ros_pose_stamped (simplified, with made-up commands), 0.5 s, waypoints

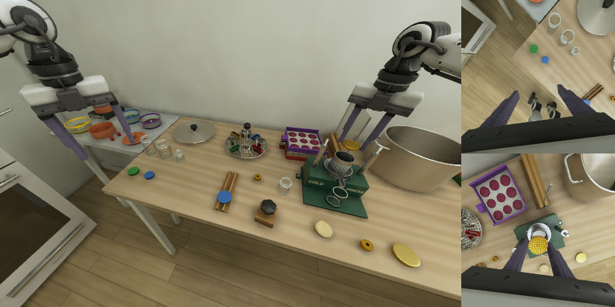R 542 -386 206, 0 0 -100, -71 -70 0, 51. L 480 332 237, 0 0 -100, 58 -82 0, 103. Base. Head 0 41. Camera 154 -1 499, 75 0 -66, 0 -100 0
right_pose: {position: {x: 0.5420, y: -0.3857, z: 0.2055}, orientation: {x: -0.922, y: 0.386, z: 0.001, w: 0.001}}
right_gripper: {position: 0.0505}
left_pose: {position: {x: 0.4802, y: 0.3319, z: 0.2373}, orientation: {x: 0.953, y: 0.303, z: 0.000, w: 0.001}}
left_gripper: {position: 0.1025}
base: {forward: 0.0000, left: 0.0000, turn_left: 0.000}
head: {pan: 0.001, tilt: 0.722}

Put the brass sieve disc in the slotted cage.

right_pose: {position: {x: 0.5419, y: -0.3898, z: 0.1884}, orientation: {x: -0.922, y: 0.388, z: 0.000, w: -0.001}}
right_gripper: {position: 0.0466}
left_pose: {position: {x: 0.4802, y: 0.3323, z: 0.2371}, orientation: {x: 0.953, y: 0.303, z: -0.001, w: 0.000}}
base: {forward: 0.0001, left: 0.0000, turn_left: 0.000}
